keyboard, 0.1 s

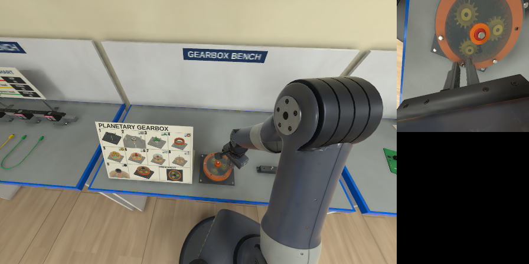R 158 676 318, 0 100 0, -59 0 81, 15. Base. Camera 751, 0 80 61, 100 0 0

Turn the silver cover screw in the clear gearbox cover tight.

> q6 z8
